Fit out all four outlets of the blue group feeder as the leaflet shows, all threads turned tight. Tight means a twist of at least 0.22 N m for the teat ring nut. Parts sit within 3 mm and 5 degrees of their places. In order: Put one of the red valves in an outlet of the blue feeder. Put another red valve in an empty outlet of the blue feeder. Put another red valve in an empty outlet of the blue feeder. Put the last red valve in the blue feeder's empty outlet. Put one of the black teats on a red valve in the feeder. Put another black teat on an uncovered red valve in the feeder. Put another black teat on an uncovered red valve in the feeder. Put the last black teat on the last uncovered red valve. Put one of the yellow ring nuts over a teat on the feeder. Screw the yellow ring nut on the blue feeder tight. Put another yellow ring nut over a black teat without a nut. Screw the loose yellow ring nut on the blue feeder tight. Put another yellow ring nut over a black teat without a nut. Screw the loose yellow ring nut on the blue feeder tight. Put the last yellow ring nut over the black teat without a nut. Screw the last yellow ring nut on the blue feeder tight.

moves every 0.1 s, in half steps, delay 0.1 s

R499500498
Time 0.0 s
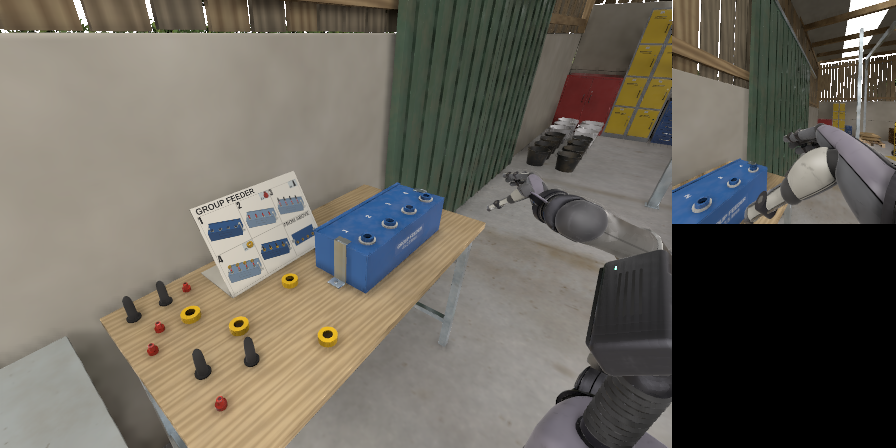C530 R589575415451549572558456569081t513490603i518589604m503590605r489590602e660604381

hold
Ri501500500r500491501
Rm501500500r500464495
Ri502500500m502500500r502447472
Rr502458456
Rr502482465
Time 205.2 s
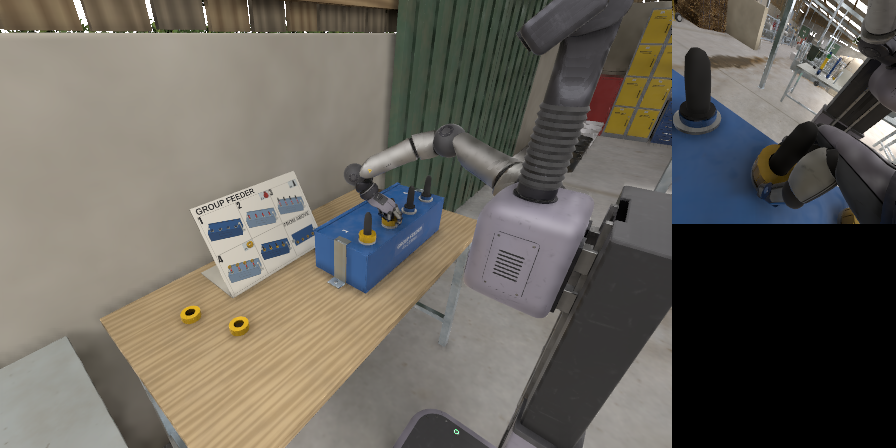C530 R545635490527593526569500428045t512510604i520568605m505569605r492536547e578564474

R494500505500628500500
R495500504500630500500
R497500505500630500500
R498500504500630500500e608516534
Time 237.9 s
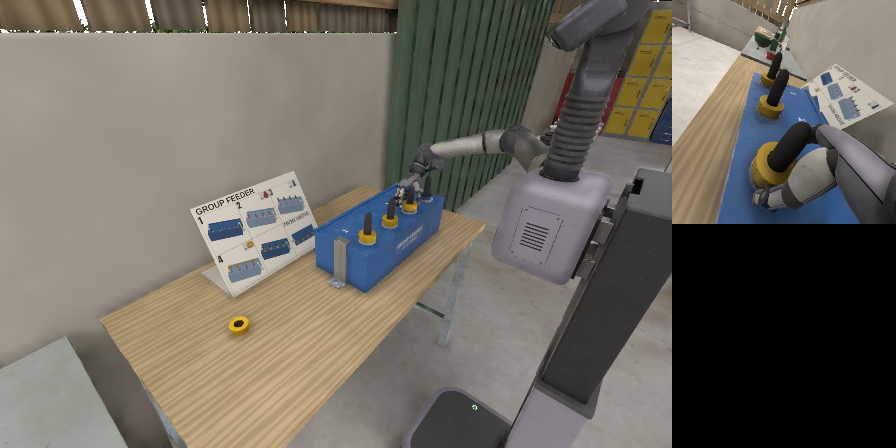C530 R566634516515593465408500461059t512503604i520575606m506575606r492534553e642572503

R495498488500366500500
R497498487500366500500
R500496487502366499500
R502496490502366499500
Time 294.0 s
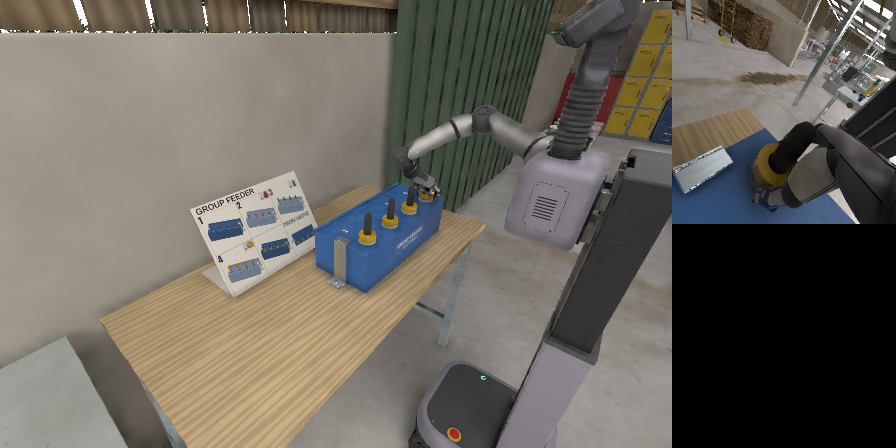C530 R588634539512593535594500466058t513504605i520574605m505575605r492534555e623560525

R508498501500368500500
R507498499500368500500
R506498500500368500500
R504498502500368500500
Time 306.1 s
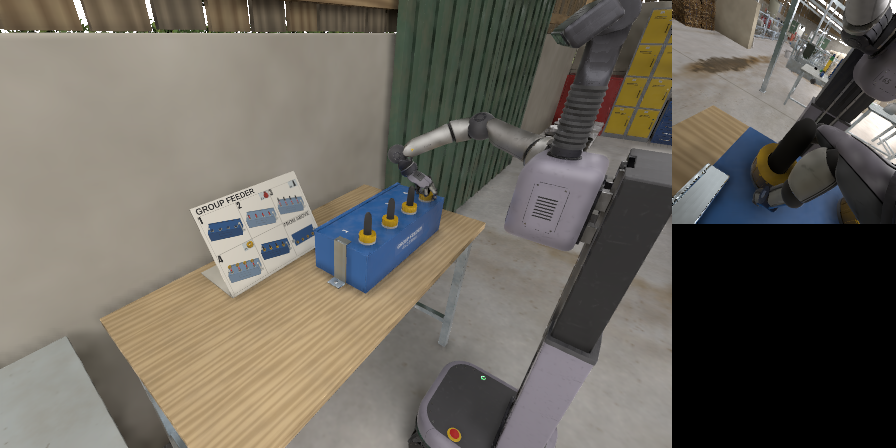C530 R587635539527593526569500428058t513504605i520575606m506574605r492534555e622567527

R500498497500504500500t500503500i500498500m500496500
R500498497500506500500i500497500m500495500
R500498497500508500500t500503500m500495500
R500498497500512500500t500503500i500497500m500495500
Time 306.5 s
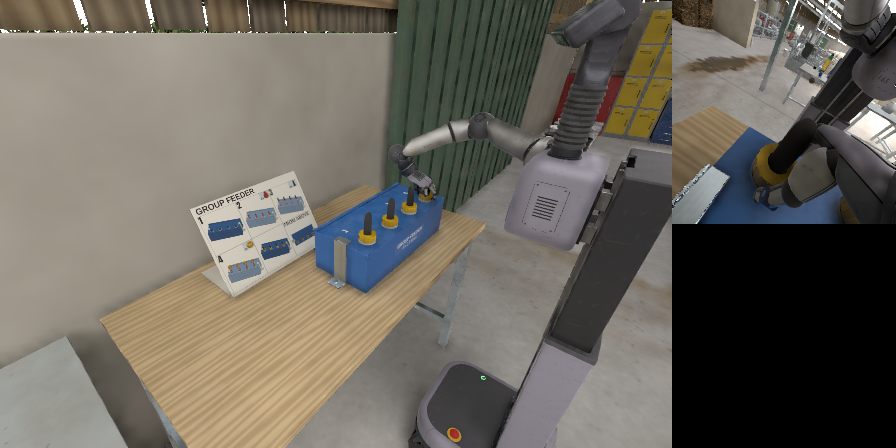C530 R588635539528593525568500427054t513506605i520573606m506571606r492534555e622567527

R499498498500528500500t500503500i500497500m500500499
R497498500500544500500t500503500i500497500
R496498501500552500500t500499500i500497500
R498500501500552500500i500500499
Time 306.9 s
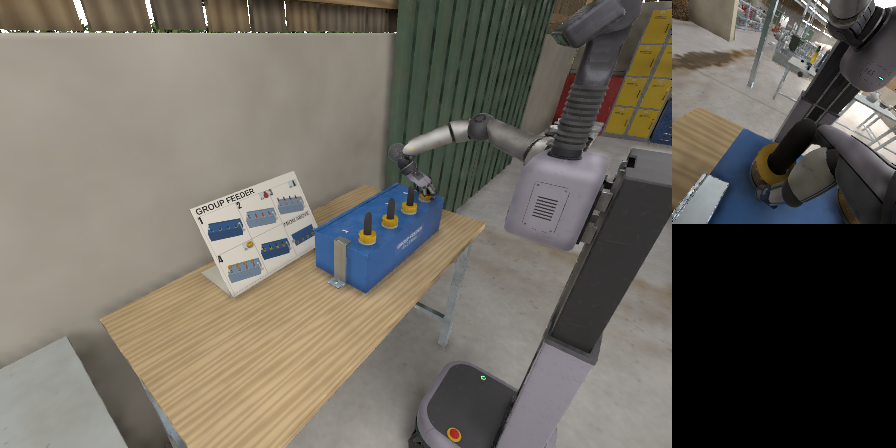C530 R588635539531593520556499417050t512508605i520570606m506570605r492534555e623568527

R500500500500544500500t501507499i499497499m500496500
R499498498500538500500t501517498i499492499m499492499r500500498
R499498498500534500500t501523496i499489499m499489498
R497498500502532499500r500500497
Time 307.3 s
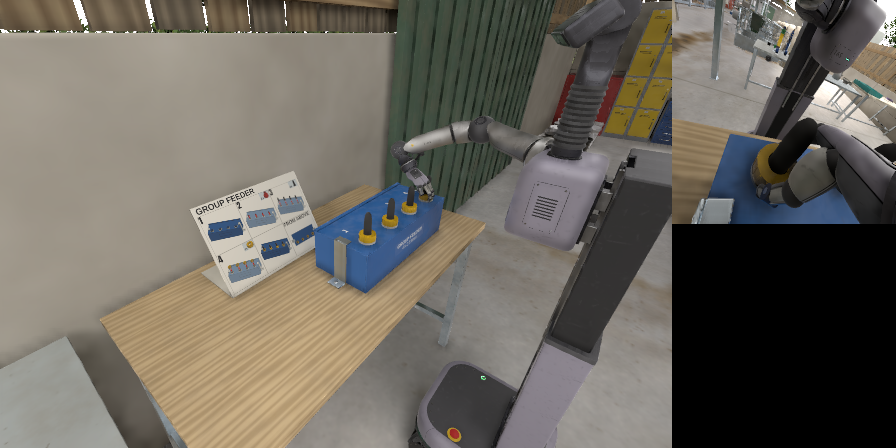C530 R588635539536593511530499405047t513510604i520569605m505569605r492534555e625570528

R497498497500526500500t501524496i499487499m500487498
R497498497500518500500r500500498
R497498497501512502500r500500498
R499498498501510502500r500500498
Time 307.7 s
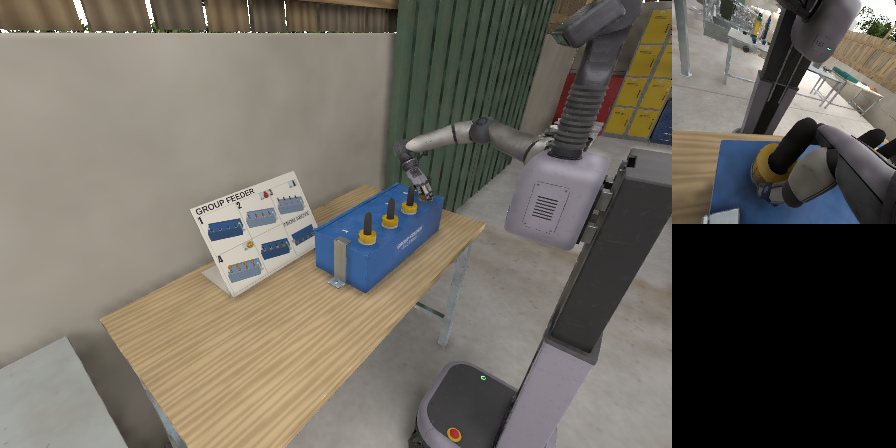C530 R588635539537593505515499401045t513510605i520568605m505568605r492534552e627571529

R499498498500510500500
R499498498500512500500r500501498
R497498500502520499500
R497498500500526500500
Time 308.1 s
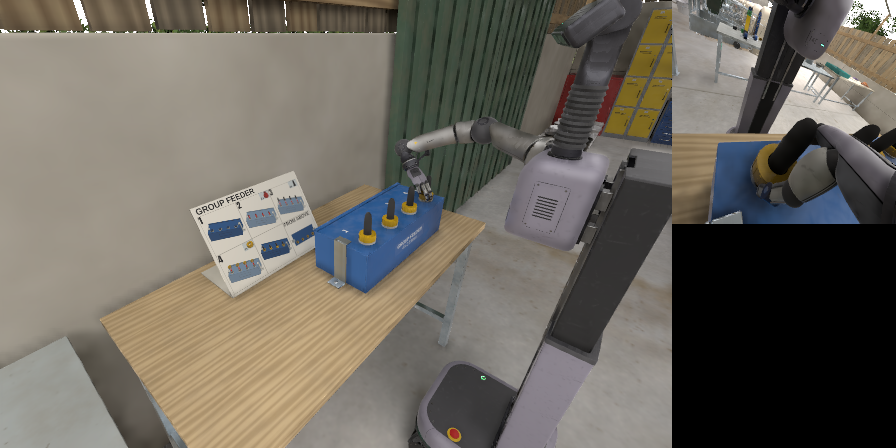C530 R588635539537593502507499400045t512510605i521568606m505568605r492534549e628571530

R497498500500524500500t502524495r500501498
R499498498500518500500
R497498497500512500500
R497498497500510500500
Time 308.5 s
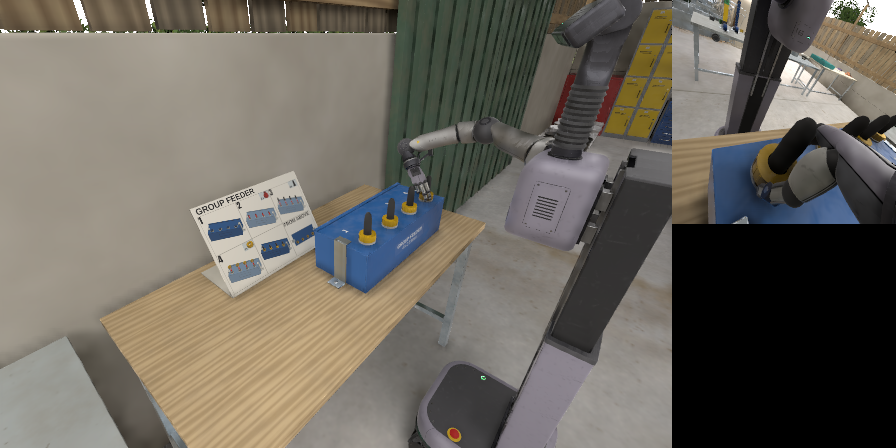C530 R588635539538593497494499400045t513510605i521568606m506568605r492536547e630571531

R497498497503510500500
R497498497503512500500
R499498498500512500500
R499498498500512500500
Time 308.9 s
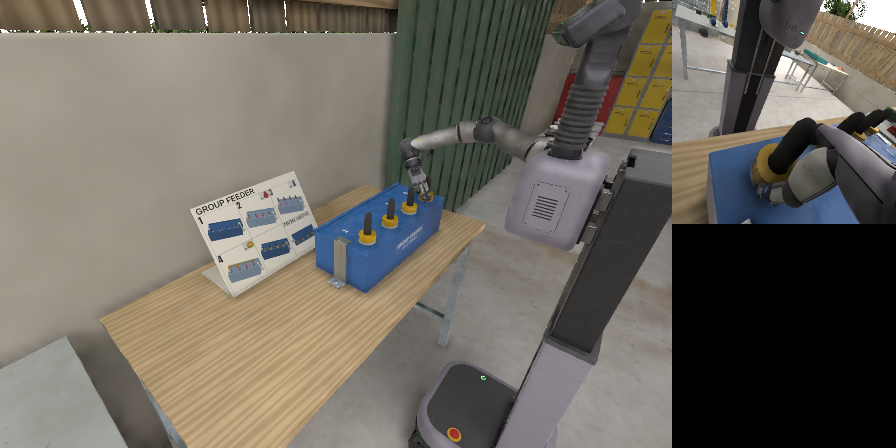C530 R588635539537593495487500401045t512510604i521568606m506568605r492536547e631571531

R496498498500512500500
R496498498500512500500
R496498498500510500500
R497498497500510500500
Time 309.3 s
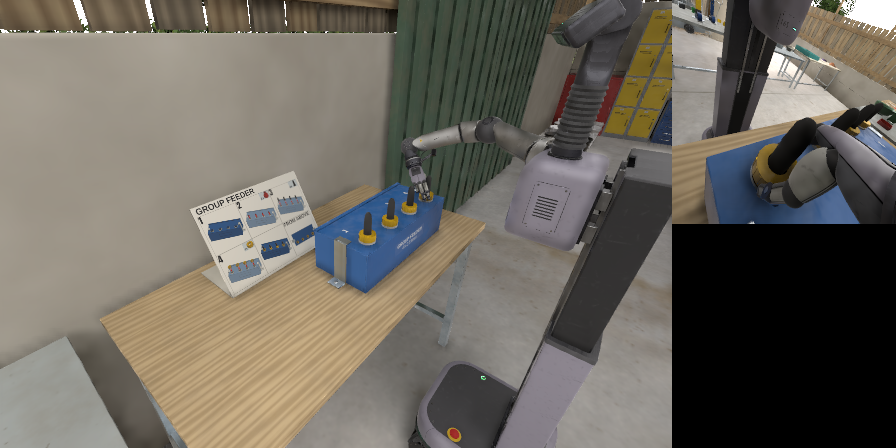C530 R588635539537593492480499402045t512510604i521568606m506568605r492536547e633571532

R497498497501512502500
R497498500501512502500
R497498500500512500500
R497498500502512499500t504524496m499488497r500501500
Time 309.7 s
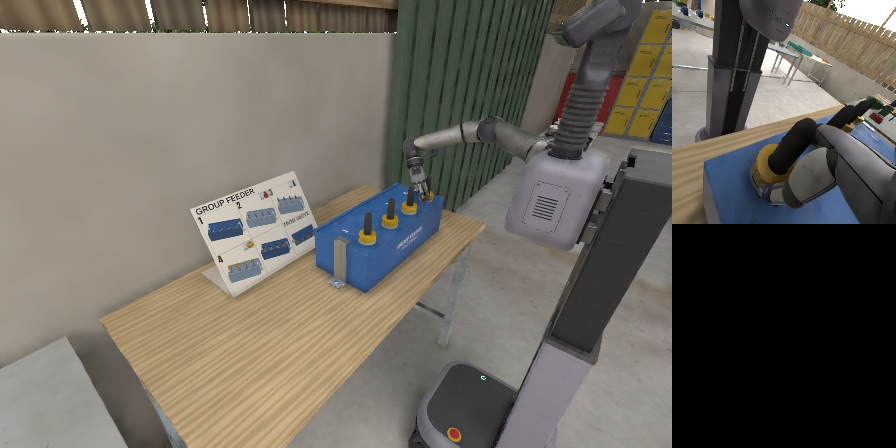C530 R588635539536593490474499403045t512510604i521567606m506568605r492536547e635571532

R496498498502512499500
R496498498500512500500
R499498498500500500500
hold
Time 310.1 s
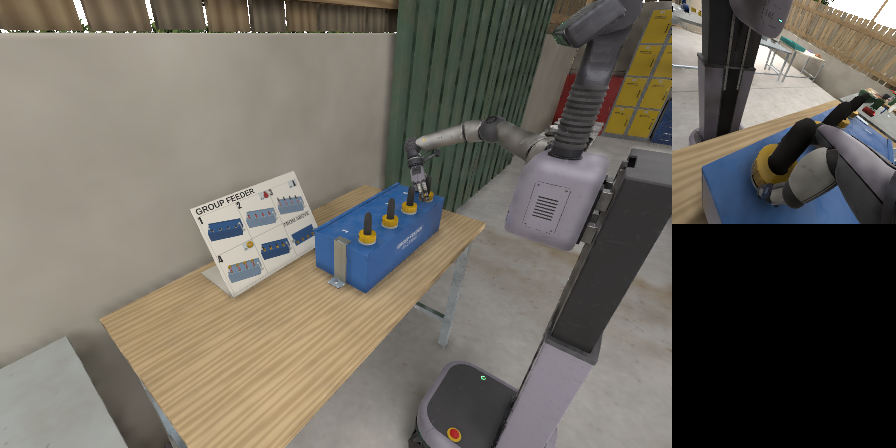C530 R588635539536592487468500405045t511510604i521567606m506568605r492537547e636571532

Rt506524496i497488498
hold
hold
R496498498501504502500
R496498498503508500500
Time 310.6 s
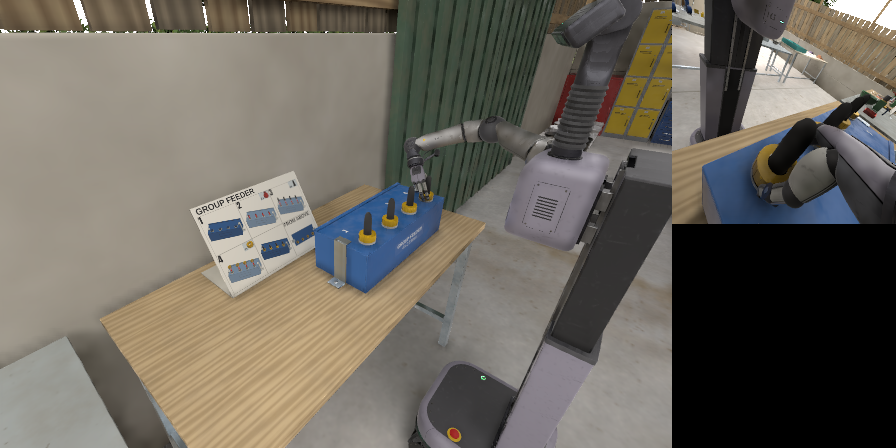C530 R588635539536593488470499405045t512510605i520567606m506568605r492537547e635571532

hold
R496498498
hold
hold
